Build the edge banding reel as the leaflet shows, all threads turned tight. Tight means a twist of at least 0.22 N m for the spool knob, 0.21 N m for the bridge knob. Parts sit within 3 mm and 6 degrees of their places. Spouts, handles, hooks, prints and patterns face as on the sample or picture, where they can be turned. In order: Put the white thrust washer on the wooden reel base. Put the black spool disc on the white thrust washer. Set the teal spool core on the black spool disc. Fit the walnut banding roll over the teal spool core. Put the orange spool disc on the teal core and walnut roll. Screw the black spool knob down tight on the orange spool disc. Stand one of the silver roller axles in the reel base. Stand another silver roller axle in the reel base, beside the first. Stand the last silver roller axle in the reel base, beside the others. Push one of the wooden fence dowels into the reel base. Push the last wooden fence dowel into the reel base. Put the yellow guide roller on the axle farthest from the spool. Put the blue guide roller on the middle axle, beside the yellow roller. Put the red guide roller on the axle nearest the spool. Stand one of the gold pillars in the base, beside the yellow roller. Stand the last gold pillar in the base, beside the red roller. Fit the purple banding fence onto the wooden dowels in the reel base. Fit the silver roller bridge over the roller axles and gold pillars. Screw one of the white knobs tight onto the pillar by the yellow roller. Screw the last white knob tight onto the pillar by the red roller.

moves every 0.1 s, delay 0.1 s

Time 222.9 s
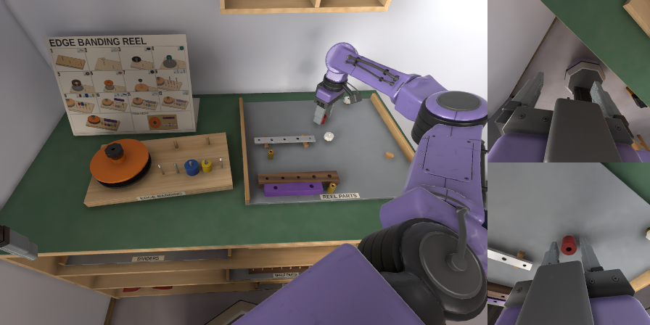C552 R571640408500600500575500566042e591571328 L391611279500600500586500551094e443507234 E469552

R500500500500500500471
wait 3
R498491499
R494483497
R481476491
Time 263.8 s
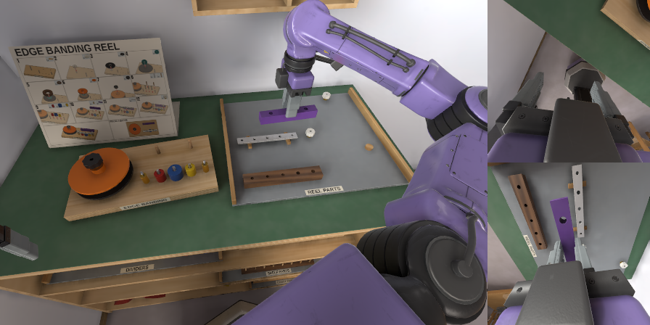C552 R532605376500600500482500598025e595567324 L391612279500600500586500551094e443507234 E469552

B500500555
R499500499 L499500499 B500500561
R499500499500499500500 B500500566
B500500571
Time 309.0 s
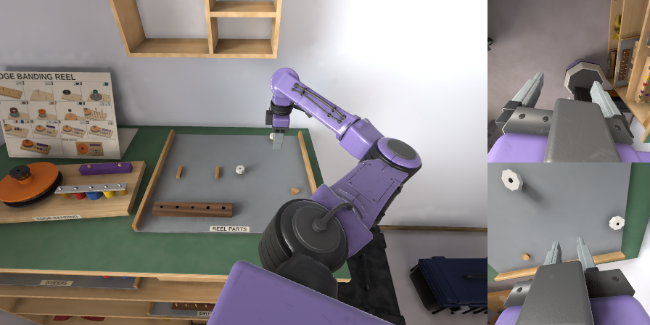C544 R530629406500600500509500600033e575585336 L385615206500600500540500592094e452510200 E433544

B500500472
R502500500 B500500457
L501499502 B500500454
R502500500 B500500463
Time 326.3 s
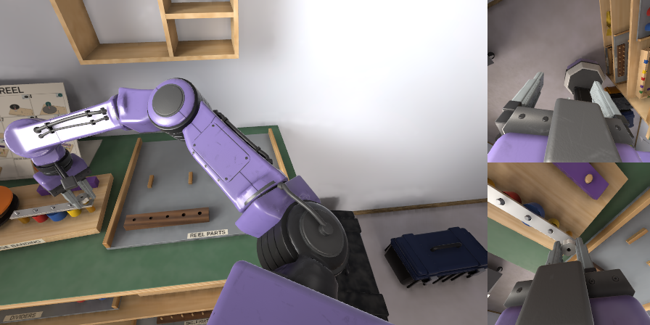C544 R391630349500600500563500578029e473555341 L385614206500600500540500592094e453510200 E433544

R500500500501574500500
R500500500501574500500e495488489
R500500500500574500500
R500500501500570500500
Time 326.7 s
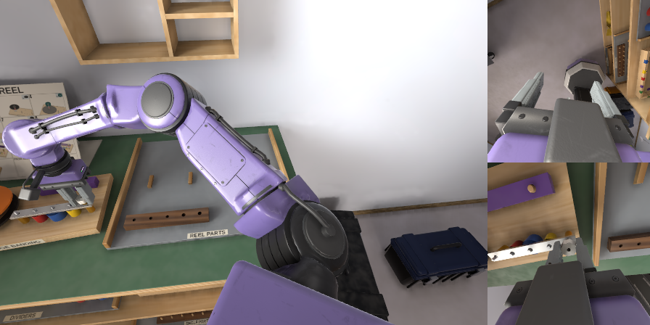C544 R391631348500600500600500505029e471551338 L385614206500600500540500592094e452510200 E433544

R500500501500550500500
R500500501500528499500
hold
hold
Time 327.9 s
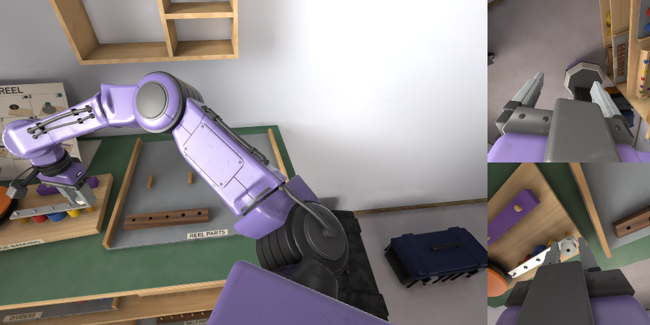C544 R391631349500600500599500489038e470550336 L385614206500600500540500592094e452510200 E433544

R501500501500427500500
R501499501500426500500e505514512
R501500501500426500500
R501500502500426500500
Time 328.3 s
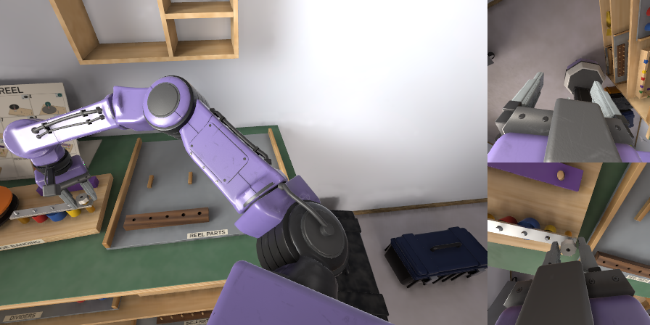C544 R391630349500600500575500566038e472554340 L385614206500600500540500592094e452510200 E433544

R500500502500427500500e504515509
R500500501500427500500
R499499501500426500500
R500500501500426500500e502514506
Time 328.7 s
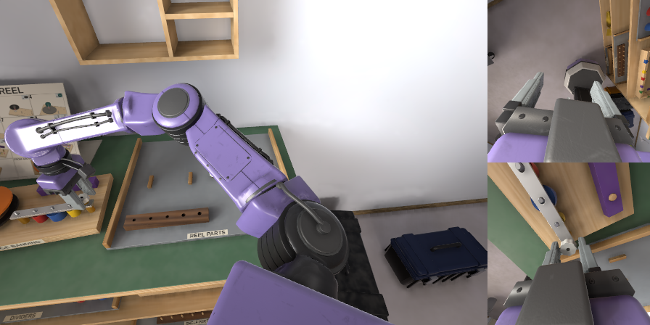C544 R392631349500600500501500600038e474559343 L385615206500600500540500592094e452510200 E433544

R499500501500426500500
R499500501500426500500
R499500501500427500500e501514504
R499500501500426500500
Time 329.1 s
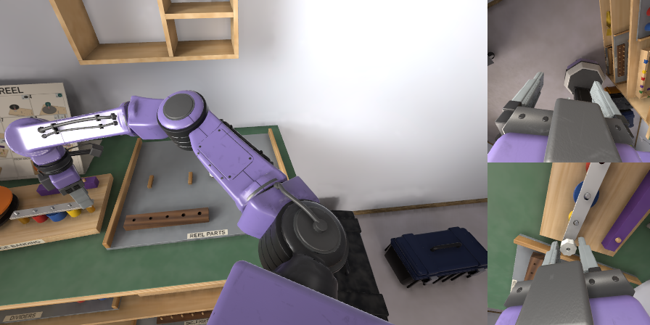C544 R391630350500600500426500567038e474563345 L385614206500600500540500592094e452510200 E433544

R499500500500426500500
R499500499500426500500e499512502
R499500499500426500500
R499500499500426500500
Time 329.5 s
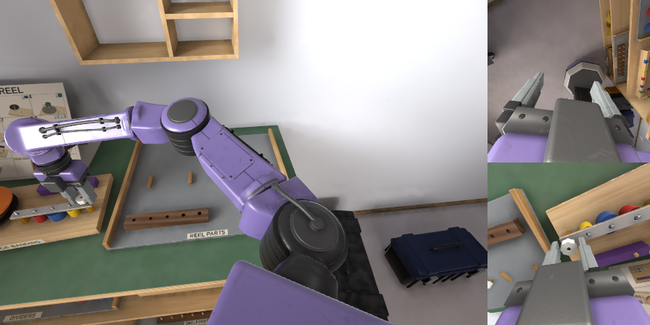C544 R391631349500600500400500490038e474567346 L385614206500600500540500592094e452510200 E433544

R499500500500427500500e501514502
R499500499500427500500
R500500499500434500500
R500500500500473500500
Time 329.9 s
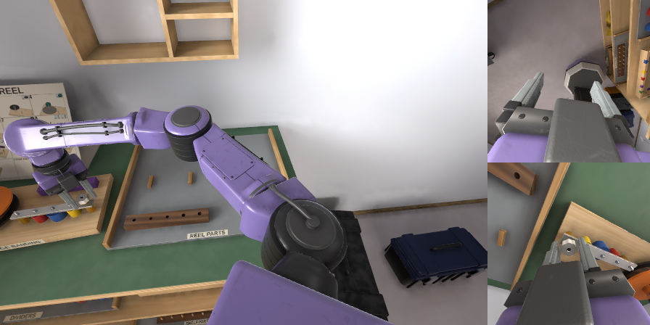C544 R391631349500600500440501420038e474572346 L385615206500600500540500592094e452510200 E433544

R500500500500517500487
R500500501500552500500e501494499
R501499501500567500500
R501499501500572501500
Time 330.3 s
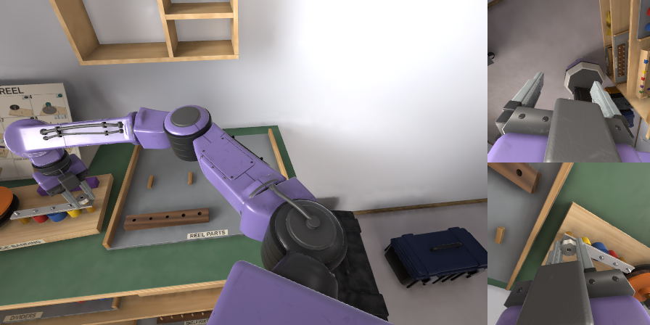C544 R391631349500600500429500430029e474571346 L385615206500600500540500592094e452510200 E433544

R501499501500573500496e501489499
R501499501500574500500
R501499501500574500500
R501499501501574500500e500487497
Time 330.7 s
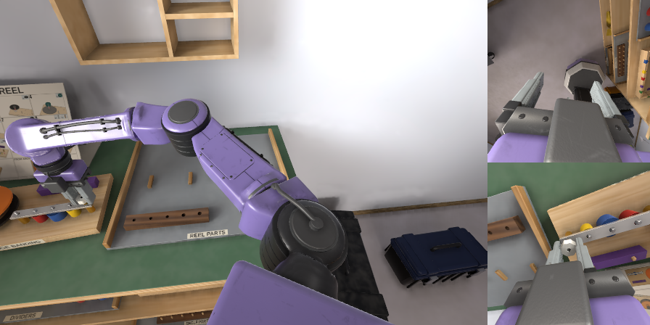C544 R391631349500600500400500505029e474568346 L385615206500600500540500592094e452510200 E433544

R501499501501574500500
R501499500501574500500e500489497
R501499500501574500500
R501499500500574500500
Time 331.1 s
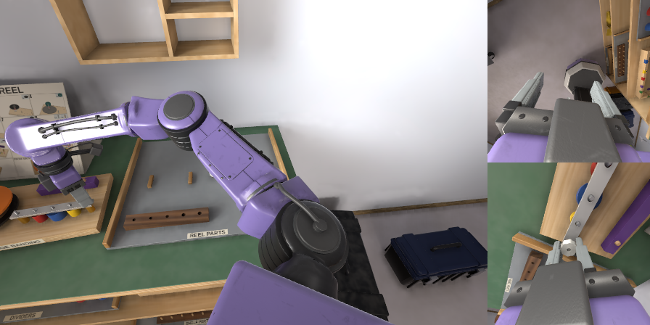C544 R391631349500600500437500578029e474563345 L385614206500600500540500592094e452510200 E433544

R501499500500574500500e498487495
R501499500501574500500
R501500500500574500500
R501500500500574500500e497487493
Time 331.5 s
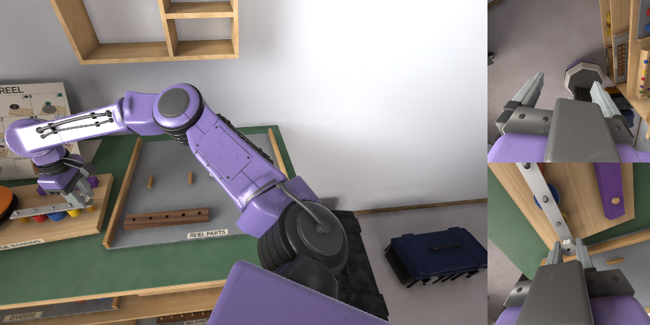C544 R391631349500600500515500599029e474559343 L385614206500600500540500592094e453510200 E433544

R501500500500574500500
R500500500500574499500
R500500500500574499500e495489490
R500500500500574499500
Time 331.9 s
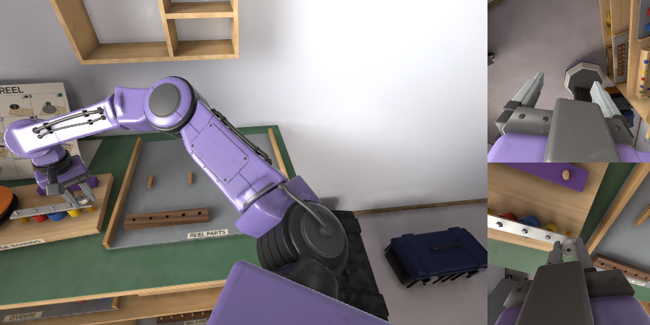C544 R391631349500600500584500555029e472555341 L385614206500600500540500592094e453510200 E433544

R500500500501574500500
R500500500501574499500e494488487
R500500500501570499500
R500500500500551500500
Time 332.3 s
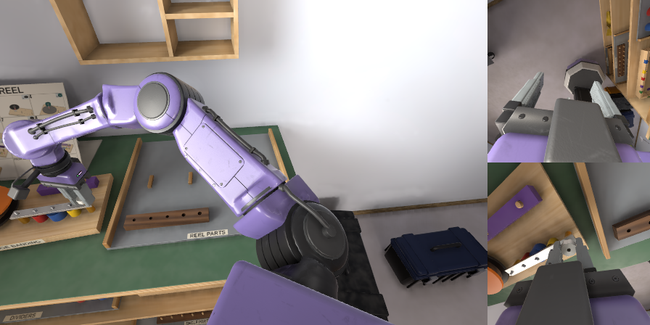C544 R391631349500600500597500474029e470551337 L385615206500600500540500592094e452510200 E433544

hold
R501499500500511500500
hold
hold
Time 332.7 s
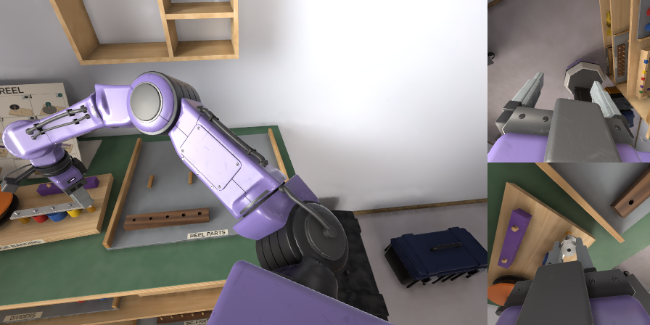C544 R391631349500600500582500443029e469549334 L385615206500600500540500592094e452510200 E433544

hold
R501499500500476500510
R502500500500453500500e504508509
R502500500500435500500
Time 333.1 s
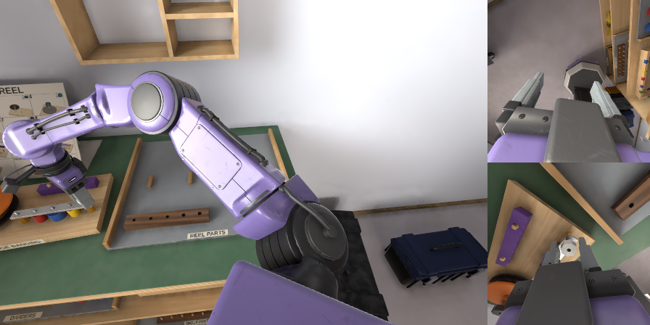C544 R391631349500600500588500453039e469549335 L385615206500600500540500592094e452510200 E433544

R502500500500429500500e507513514
R501500500500427500500
R501500501500426500500
R501500501500426500500e505513511
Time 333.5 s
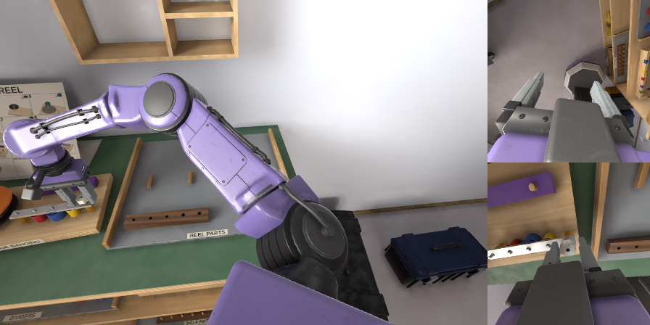C544 R391630349500600500595500530039e472552338 L385614206500600500540500592094e453510200 E433544

R501500501500426500500
R501500501500426500500e504515510
R500500501500426500500
R500500502500426500500
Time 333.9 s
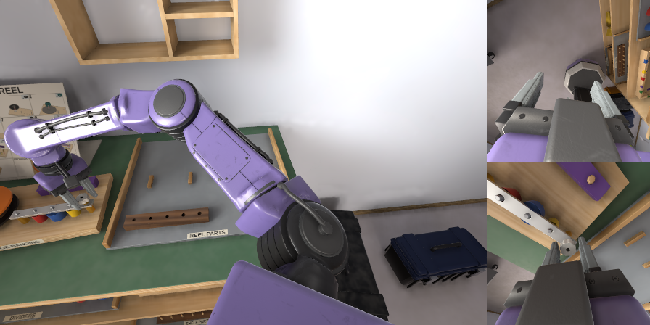C544 R392631349500600500541500591039e473557342 L385614206500600500540500592094e452510200 E433544

R499500502500427500500e502514506
R500500501500427500500
R499500501500427500500e502516506
R499500501500426500500
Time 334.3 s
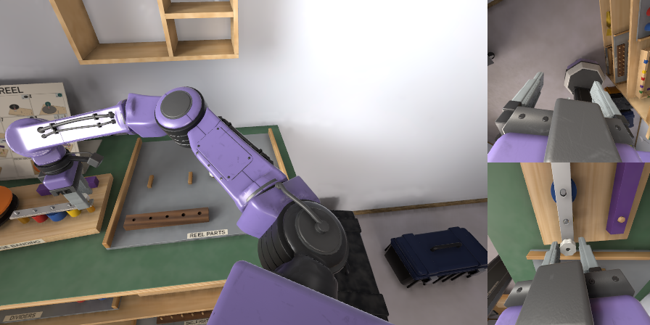C544 R391631349500600500460500592039e474561344 L385614206500600500540500592094e452510200 E433544

R499500501500426500500
R499500500500426500500
R499500499500426500500e501514503
R499500499500426500500
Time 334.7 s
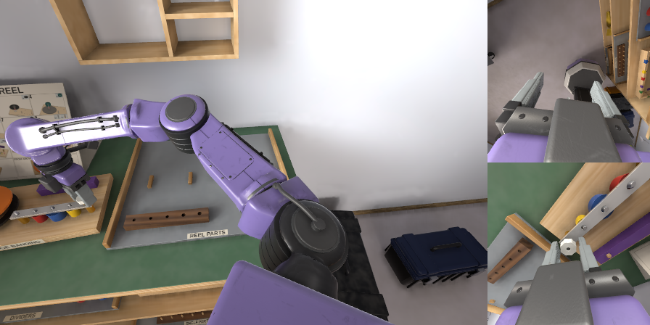C544 R391631350500600500405500532039e474565345 L385614206500600500540500592094e452510200 E433544

R499500500500426500500
R499500500500426500500
R499500499500426500500e499512501
R499500499500427500500
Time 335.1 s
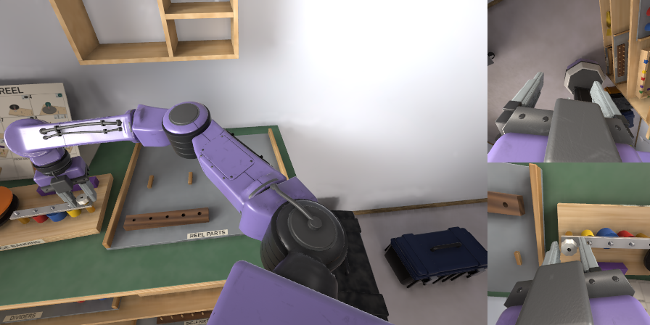C544 R391631349501600500413501450039e474569346 L385614206500600500540500592094e452510200 E433544

R499500499499434500500
R500499500500473501500
R500500500500517500486e501499500
R501500501500552500500
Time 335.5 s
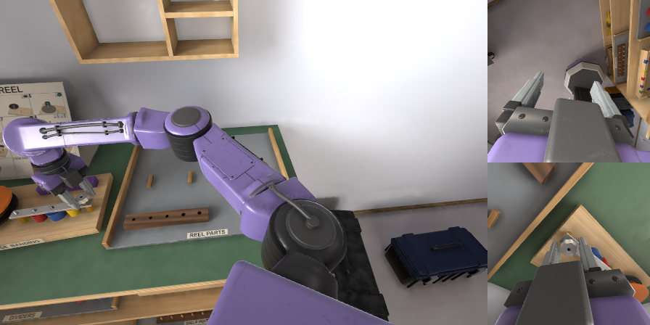C544 R391630349500600500454500411036e474572346 L385614206500600500540500592094e453510200 E433544

R501500501500567500500
R501500501500572500500e500490499
R501500501500574500500
R501500501500574500500
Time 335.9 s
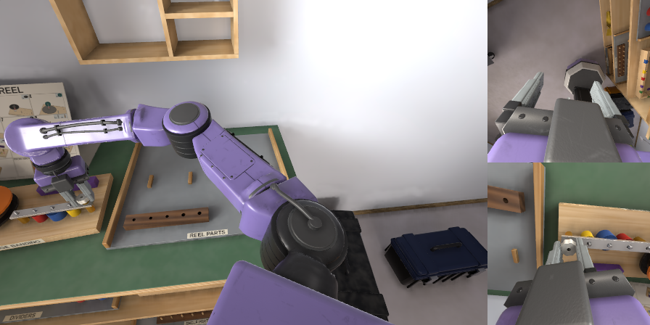C544 R391631350500600500407500464029e474569346 L385614206500600500540500592094e452510200 E433544

R501500501500574500500e500488498
R501500500500574500500
R501500500501574500500e500490498
R501500500501574500500
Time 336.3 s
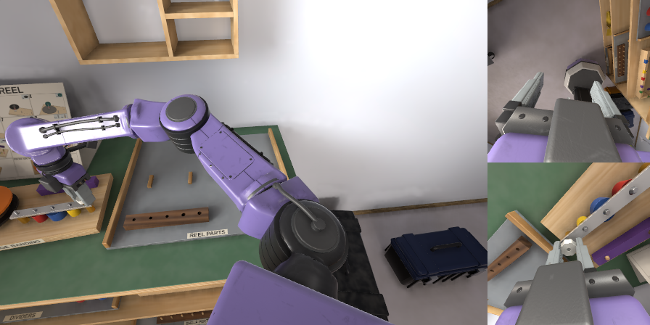C544 R391631350500600500411500545029e474565346 L385614206500600500540500592094e452510200 E433544

R501500500500574500500
R501500500500574500500e499488496
R501500500500574500500
R501500500500574500500
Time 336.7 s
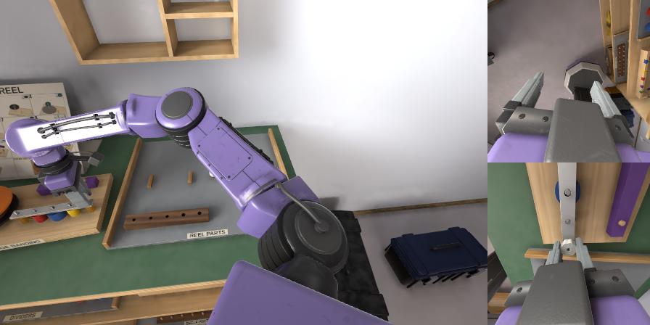C544 R391631349500600500474500597029e474562344 L385614206500600500540500592094e452510200 E433544

R501500500500574500500e497487494
R500500500500574500500
R500500500500574500500
R500500500500574500500e494488491
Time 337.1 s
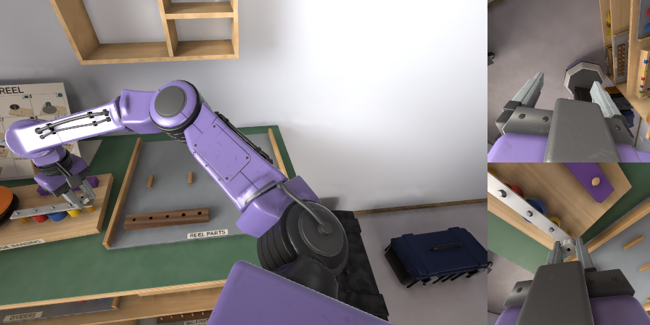C544 R391631349500600500555500584029e473557342 L385614206500600500540500592094e452510200 E433544

R500500500500574499500
R500500500500574499500
R500500500500574499500e494489488
R500500500501574500500
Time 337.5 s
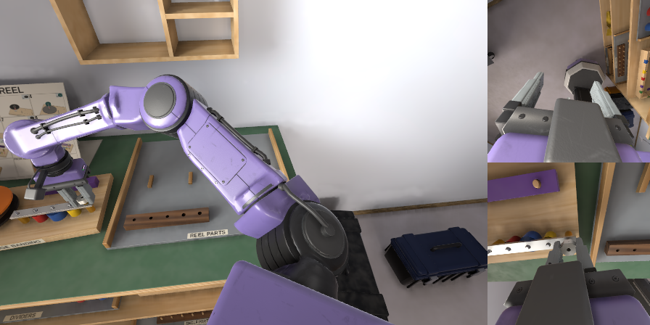C544 R391631349500600499599500516029e472553339 L385614206500600500540500592094e452510200 E433544

R500500501501570500500
R500500501501551500500
hold
hold
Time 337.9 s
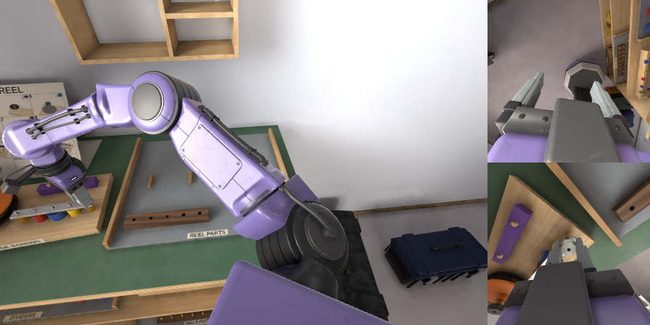C544 R391631349500600500585500447029e470549335 L385614206500600500540500592094e453510200 E433544

hold
hold
hold
R502500500500476500510e502506508
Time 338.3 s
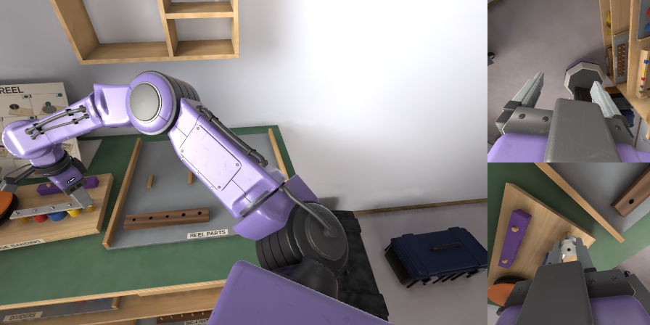C544 R391631349500600500582500443029e469549334 L385614206500600500540500592094e453510200 E433544

R502500500500453500500
R502500500500435500500
R501500500500429500500e506513513
R501500500500427500500
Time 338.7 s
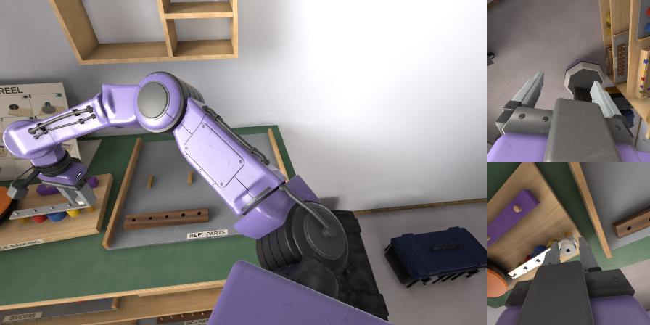C544 R391631349500600500599500489039e470551336 L385614206500600500540500592094e452510200 E433544

R501500500500426500500
R501500501500426500500e505513511
R501500501500426500500
R501500502500427500500e504515510
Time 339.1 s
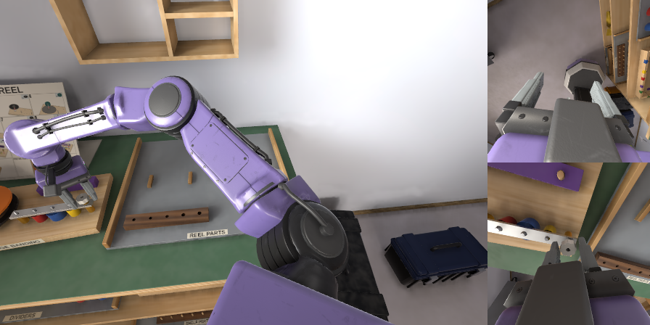C544 R391631349500600500575500566039e472555340 L385614206500600500540500592094e452510200 E433544

R500500501500427500500
R500500501500426500500
R500500501500426500500e502515507
R499500502500426500500
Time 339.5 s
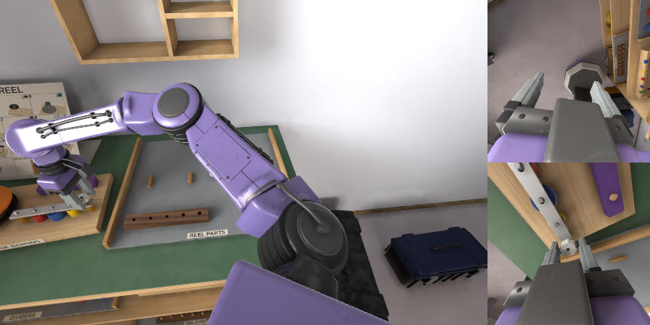C544 R392631349500600500501500600039e474559343 L385614206500600500540500592094e452510200 E433544

R499500501500426500500
R499500501500426500500e501514504
R499500501500426500500
R499500501500427500500
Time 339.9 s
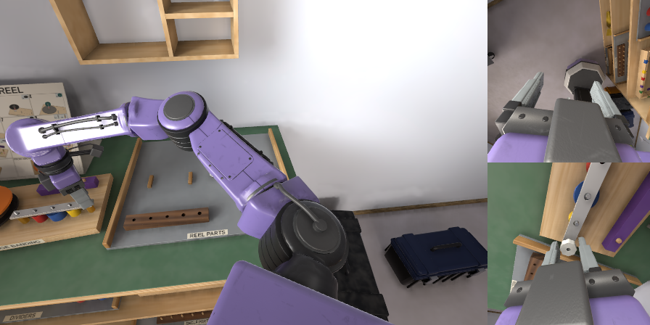C544 R391631349500600500426500567039e474564345 L385614206500600500540500592094e452510200 E433544

R499500500500427500500e502514503
R499500499500426500500
R499500499500426500500
R499500500500426501500
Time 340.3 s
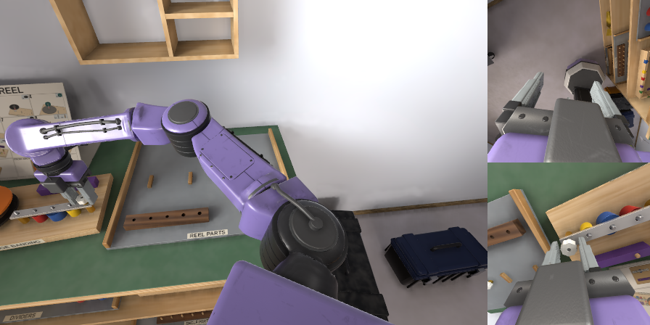C544 R391631349501600500400501490039e474568346 L385614206500600500540500592094e452510200 E433544

R499500499500426500500e502513502
R499500499500426500500
R499500499500434500500
R500500500500473500500
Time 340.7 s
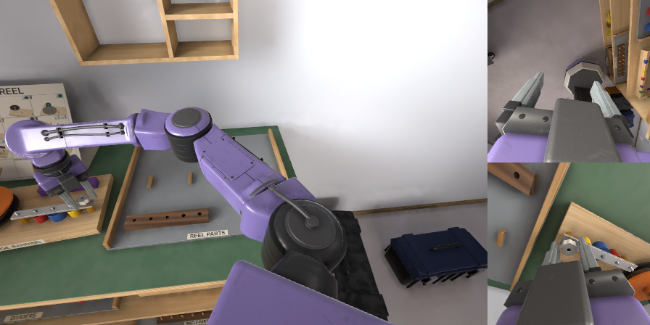C544 R391632349500600500441500420039e474573346 L385615206500600500540500592094e452510200 E433544

R500500500500518500486
R500500500500552500500e501494499
R501500501500567500500
R501500501500572500500
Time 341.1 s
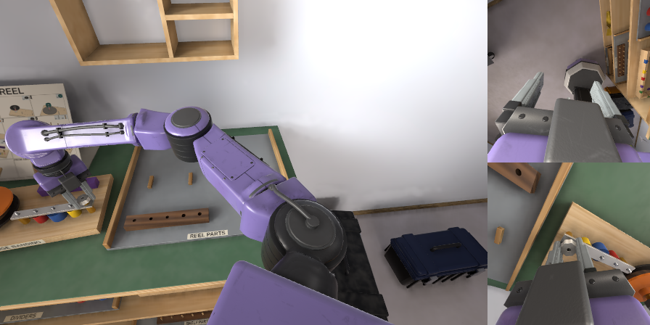C544 R391632349500600500429500430029e474572346 L385615206500600500540500592094e452510200 E433544

R501500501500573500500e501489499
R501500501500574500500
R501500501501574500500
R501500500501574500500e500489498
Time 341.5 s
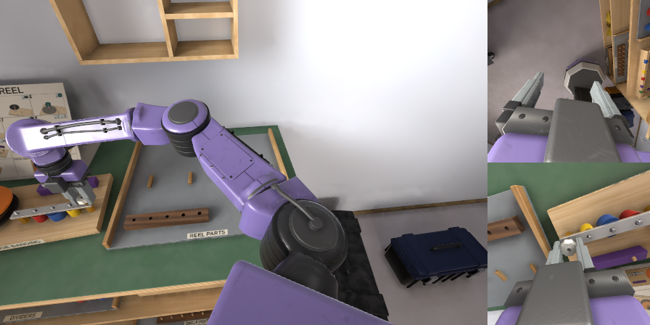C544 R391631350500600500400500505029e474568346 L385614206500600500540500592094e452510200 E433544

R501500500501574500500
R501500500500574500500
R501500500500574500500e499487496
R501500500500574500500
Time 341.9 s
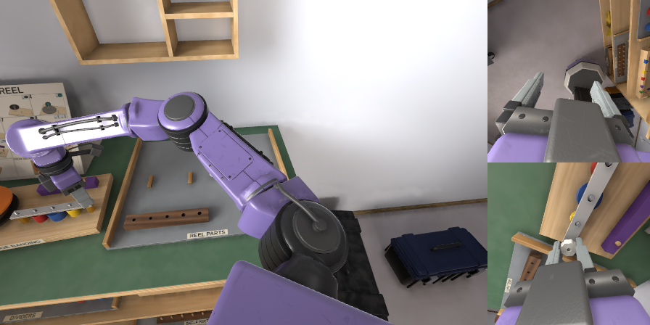C544 R391631349500600500437500578029e474564345 L385614206500600500540500592094e452510200 E433544

R501500500500574500500e499489496
R501500500500574500500
R501500500500574500500
R500500499500574500500e496486492
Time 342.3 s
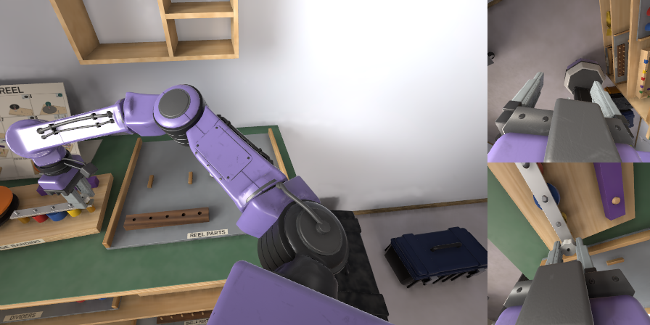C544 R392631349500600500515500599029e474560344 L385614206500600500540500592094e452510200 E433544

R500500500500574500500
R500500500500574500500e494489492
R500500500500574499500
R500500500500574499500
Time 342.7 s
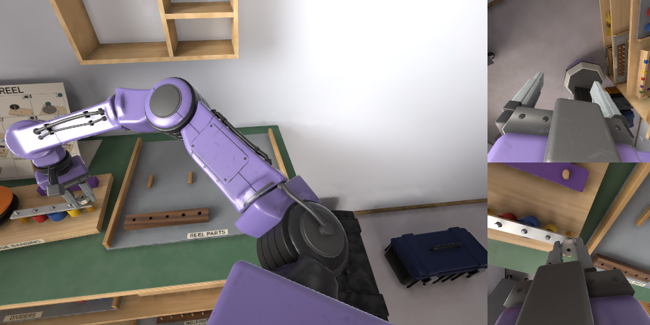C544 R391631349500600500584500554029e472555341 L385614206500600500540500592094e452510200 E433544

R500500500501574499500e494490489
R500500500501574499500
R500500501501570500500
R500500501500551500500
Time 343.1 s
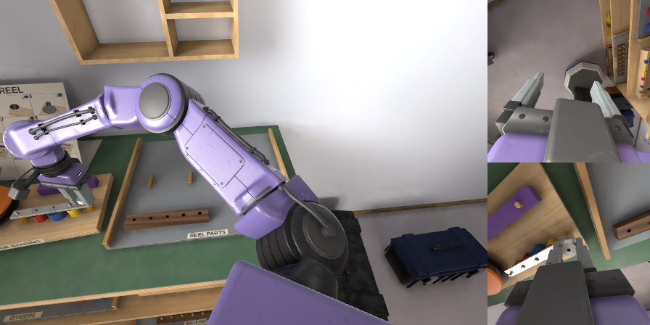C544 R391631348500600500597500474029e471552337 L385614206500600500540500592094e453510200 E433544

hold
hold
hold
hold
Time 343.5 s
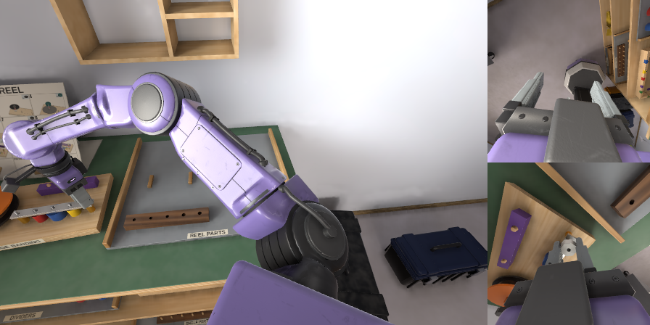C544 R391631349500600500582500443029e469550335 L385614206500600500540500592094e453510200 E433544

hold
R501500500501477500510
R502500500501453500509e505506509
R502500500500435500500
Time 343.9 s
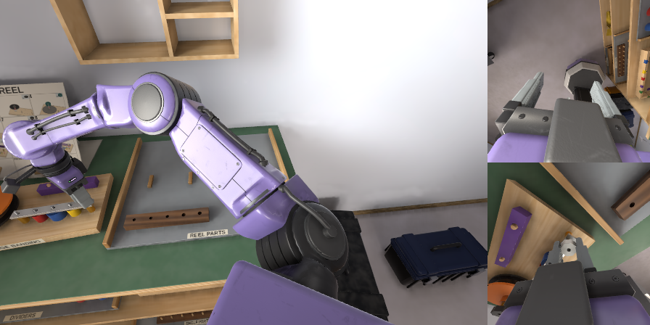C544 R391631349500600500588500452038e469550335 L385614206500600500540500592094e453510200 E433544

R502500500500428500500
R501500500500427500500e506513513
R501500500500426500500
R501500501500426500500
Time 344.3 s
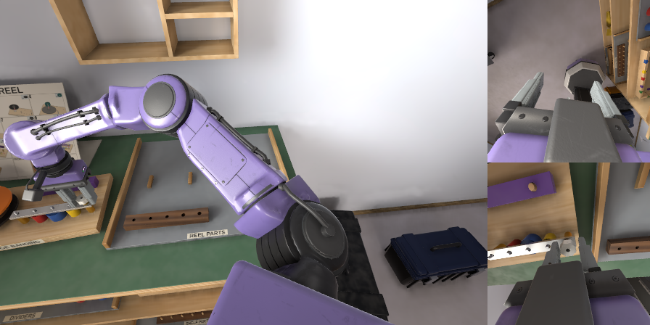C544 R391631349500600500595500530038e471553339 L385614206500600500540500592094e452510200 E433544

R501500502500426500500e504514510
R501500502500426500500
R500500501500426500500e504516509
R500500501500426500500
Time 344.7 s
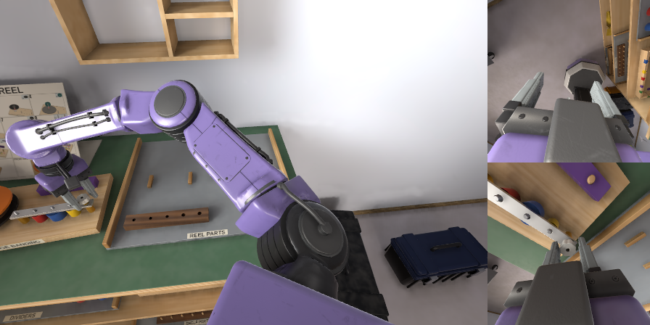C544 R392631349500600500541500591038e473557342 L385614206500600500540500592094e452510200 E433544

R500500501500427500500
R499500501500427500500e502513505
R499500501500426500500
R499500501500426500500e500514504
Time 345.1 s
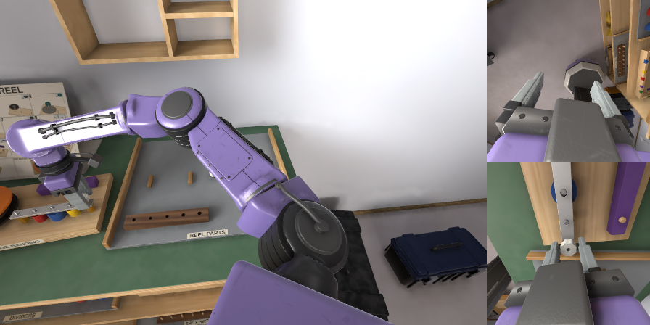C544 R391631349500600500460500592038e474562344 L385614206500600500540500592094e452510200 E433544

R499500501500426500500
R499500500500426500500e500514503
R499500500500426500500
R499500500500426500500
